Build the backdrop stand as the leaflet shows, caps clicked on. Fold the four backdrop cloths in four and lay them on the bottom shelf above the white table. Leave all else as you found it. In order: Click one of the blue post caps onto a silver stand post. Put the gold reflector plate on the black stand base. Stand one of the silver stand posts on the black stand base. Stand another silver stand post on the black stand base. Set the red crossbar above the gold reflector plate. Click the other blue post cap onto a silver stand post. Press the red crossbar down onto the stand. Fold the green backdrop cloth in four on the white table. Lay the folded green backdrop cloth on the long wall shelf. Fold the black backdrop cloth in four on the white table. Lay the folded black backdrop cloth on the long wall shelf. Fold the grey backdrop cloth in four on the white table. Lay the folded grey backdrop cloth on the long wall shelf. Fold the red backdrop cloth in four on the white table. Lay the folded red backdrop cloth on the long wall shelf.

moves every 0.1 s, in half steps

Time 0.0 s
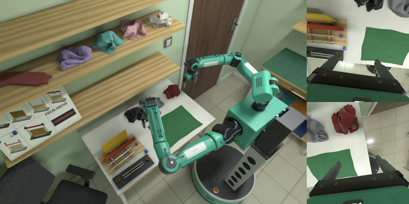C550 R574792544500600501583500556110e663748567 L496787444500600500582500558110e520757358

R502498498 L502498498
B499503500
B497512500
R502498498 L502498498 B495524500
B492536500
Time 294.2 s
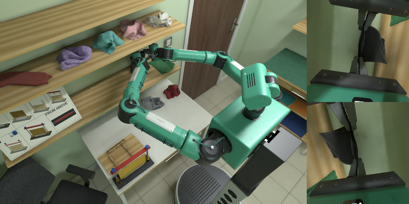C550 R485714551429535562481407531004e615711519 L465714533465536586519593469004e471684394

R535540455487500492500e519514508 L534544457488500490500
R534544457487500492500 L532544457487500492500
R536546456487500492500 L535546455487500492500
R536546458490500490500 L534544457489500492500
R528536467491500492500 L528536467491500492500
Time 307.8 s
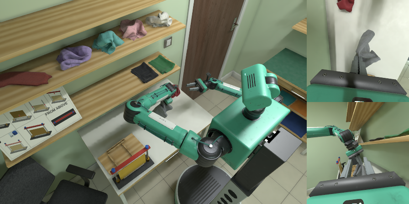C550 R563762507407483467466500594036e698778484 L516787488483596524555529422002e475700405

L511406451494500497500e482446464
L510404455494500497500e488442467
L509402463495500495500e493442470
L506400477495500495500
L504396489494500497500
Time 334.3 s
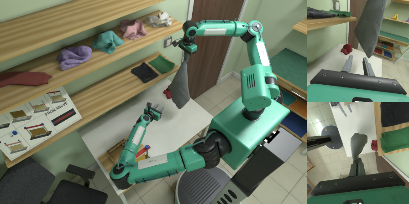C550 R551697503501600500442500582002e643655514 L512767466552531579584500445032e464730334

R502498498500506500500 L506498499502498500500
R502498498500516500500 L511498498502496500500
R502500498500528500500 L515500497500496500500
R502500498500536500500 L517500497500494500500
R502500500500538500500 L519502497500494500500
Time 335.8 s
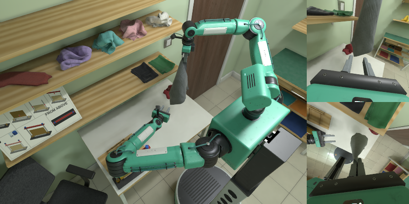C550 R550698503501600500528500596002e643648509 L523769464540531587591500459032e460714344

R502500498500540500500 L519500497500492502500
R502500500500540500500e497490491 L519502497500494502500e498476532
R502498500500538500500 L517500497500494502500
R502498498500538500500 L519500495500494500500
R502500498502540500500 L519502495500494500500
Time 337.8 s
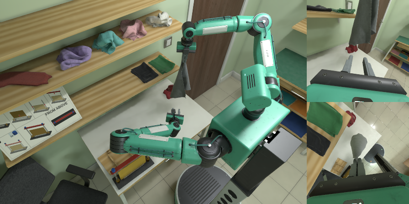C550 R549699504500600500599500485002e642638500 L540771462518531593598500481032e461710368

R502500500500540500500
R502498498500540500500e494500499
R500498498500540500500e494512511
R500500498500538500500
R502500500500538500500
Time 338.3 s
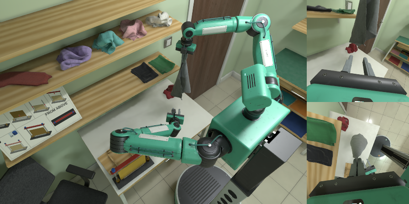C550 R548699504500600500587500451002e641638501 L540771462518531593598500481032e461709368

R502498498502540500500
R502498498502540500500
R500500498500540500500e493510505
R500498498500540500500
R502500500500538500500
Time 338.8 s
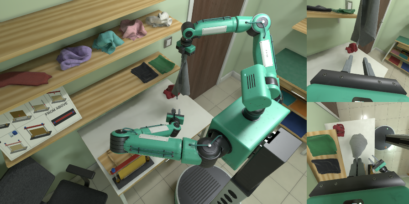C550 R548699504500600500565500424002e641638500 L540771462518531593598500481032e461710368

R502500500500538500500
R502500498500540500500
R502498498500540500500
R502498498500540500500
R502498498502538500500
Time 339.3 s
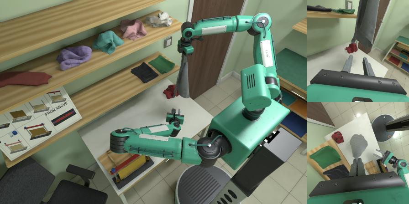C550 R548700504500600500534500406002e641635498 L540771462518531593598500481032e461710368

R502500498502530500500
R500500498500522500500
R502498498500512500500
hold
hold
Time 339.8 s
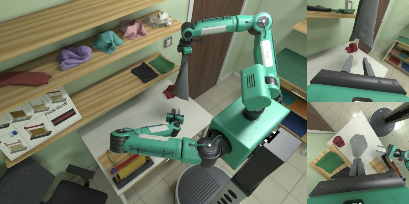C550 R548700504500600500517501402002e640634496 L540771462518531593598500481032e461710368

hold
hold
hold
hold
hold
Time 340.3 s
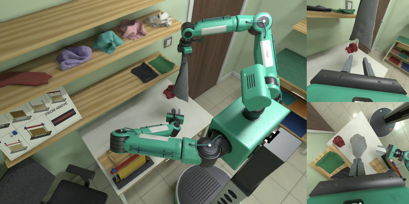C550 R548700504500600501518501402002e640634496 L540771462518531593598500481032e461710368

hold
hold
hold
R502498498500502500500
hold
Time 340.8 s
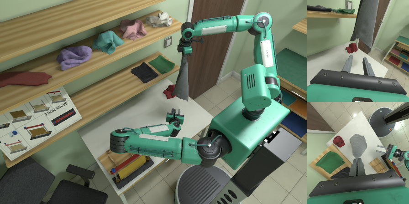C550 R548700504500600500517500401002e640634496 L540771462518531593598500481032e461710368

hold
hold
hold
hold
hold
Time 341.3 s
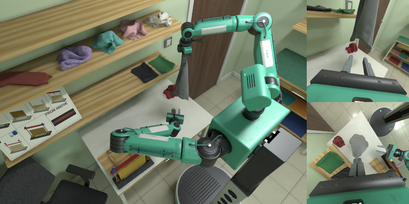C550 R548700504500600500517500401002e640634496 L540771462518531593598500481032e461710368

hold
hold
hold
hold
hold
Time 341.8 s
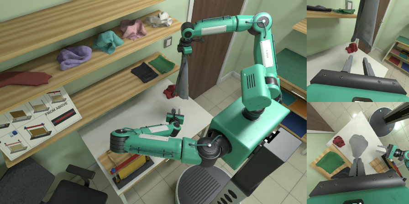C550 R548700504500600500517500401002e640634496 L540771462518531593598500481032e461710368

hold
hold
hold
hold
hold
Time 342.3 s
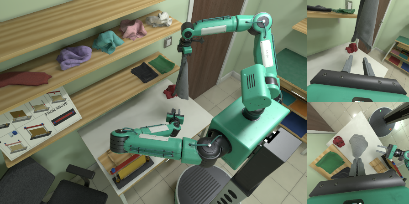C550 R548700504500600500517500401002e640634496 L540771462518531593598500481032e461710368

hold
hold
hold
hold
hold
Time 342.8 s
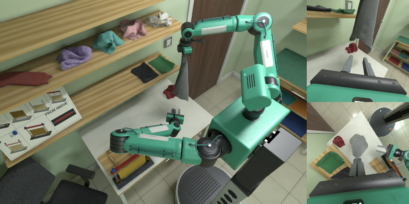C550 R548700504500600500517500401002e640634496 L540771462518531593598500481032e461710368

hold
hold
hold
hold
hold
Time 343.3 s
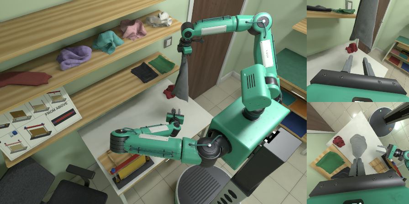C550 R548700504500600500517500401002e640634496 L540771462518531593598500481032e461710368

hold
hold
hold
hold
hold
hold
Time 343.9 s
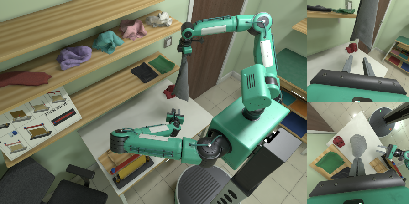C550 R548700504500600500517500401002e640634496 L540771462518531593598500481032e461710368

hold
hold
hold
hold
hold
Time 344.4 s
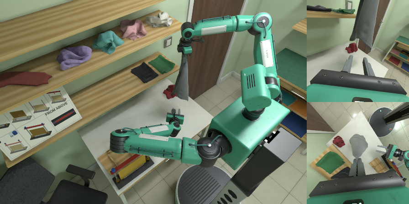C550 R548700504500600500517500401002e640634496 L540771462518531593598500481032e461710368

hold
hold
hold
hold
hold
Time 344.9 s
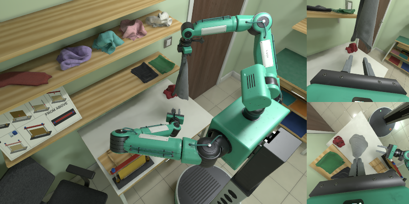C550 R548700504500600500517500401002e640634496 L540771462518531593598500481032e461710368

hold
hold
hold
hold
hold
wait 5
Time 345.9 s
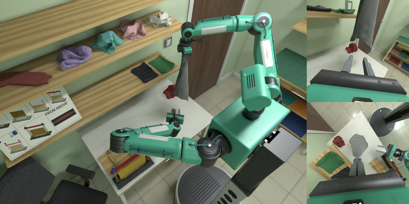C550 R548700504500600500517500401002e640634496 L540771462518531593598500481032e461710368

hold
hold
hold
hold
hold
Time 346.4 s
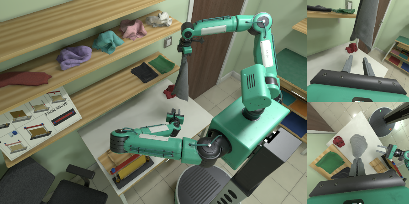C550 R548700504500600500517500401002e640634496 L540771462518531593598500481032e461710368

hold
hold
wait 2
R502498498500496500500 L500498502
R502498498500490500500 L499498504500502500500
R504498499500484500500 L499498506500504500500
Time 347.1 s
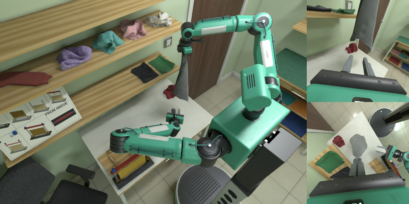C550 R548700504500600500520500402002e640634497 L540771462519531593598500480032e461709368

R504498499500480500500 L497498508500506500500
R505500497500478500500 L496498509502506500500
R503500496500476500500 L496498509502506500500
R503498496500476500500 L496500509500506500500
R502498498498478502500e497506506 L496498509
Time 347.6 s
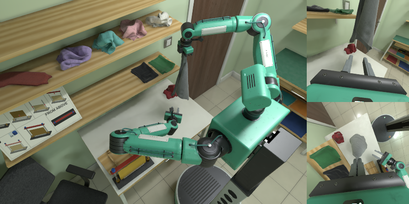C550 R548700504500600501539500408002e640636499 L538771465524531592597500475032e460708367

R504498499500478502500 L496498509500504500500
R505498497500476500500 L499498508500506500500
R505498497500476500500 L497500508500506500500
R504498499500476500500 L496498509500506500500
R502498498500476500500 L496498509500506500500
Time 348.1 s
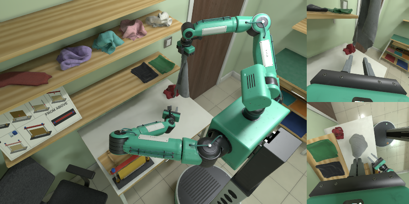C550 R548700503500600500558500418002e641638500 L537771468528531591596500470032e460708366

R503498496500478500500 L496498509500506500500
R505498497500478500500 L496500509500506500500
R505498497500476500500 L499498508500506500500
R504498499500476500500 L499498508500506500500
R502498498500478500500 L496498509500506500500
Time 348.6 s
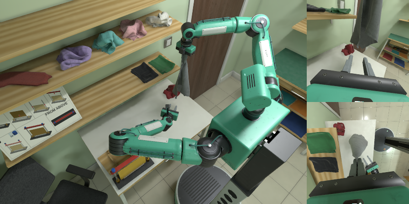C550 R548700503500600500574500432002e641640502 L535771470533531589594500465032e460708365

R503498496500478502500 L496498509500506500500
R503498496500478500500e497506506 L497498508
R504498499500480500500 L499498508500504500500
R504498499500486500500 L499498506500504500500
hold
